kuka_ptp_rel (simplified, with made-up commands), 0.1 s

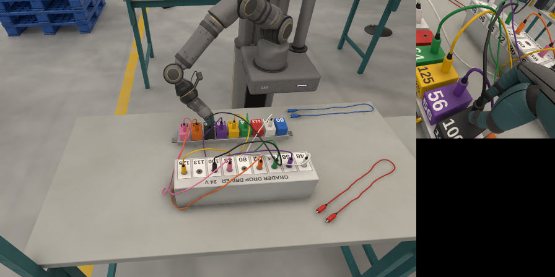R joints 50 48 -10 83 47 74 -105, 374 -285 87, -15 26 -95, 87 50 0, 3, tips 13 28 105, 13 49 105, 6 38 52. Torso joints 583. Base. Camera 1086 -338 748, -69 4 -72, 7 100 -1

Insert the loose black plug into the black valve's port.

PTP_REL {A1 0.05, A2 0.20, A3 0.01, A4 -0.52, A5 -0.02, A6 0.10, A7 0.11}
GRIP(0.0)
SET_thumb({thumb_x 0.0, thumb_y 1.6, thumb_z -0.6})
SET_index({index_x 0.4, index_y -2.0, index_z -1.0})
